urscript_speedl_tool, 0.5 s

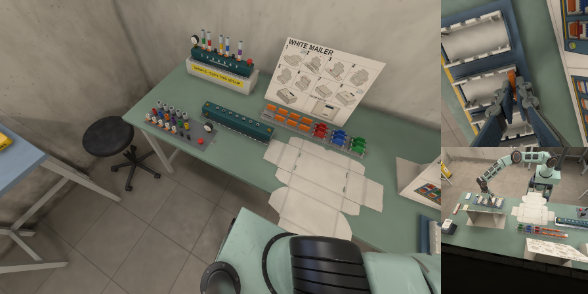R 857 640 24, 0 100 -1, 52 1 86, 7. Base. Camera 701, 0 86 51, 100 0 0

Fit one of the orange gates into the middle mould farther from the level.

speedl(in_tool([0.000, 0.000, -0.008, 0.01, 0.00, 0.00]), a=5)
rq_move(215)
set_base([0.000, 0.000, 0.000])
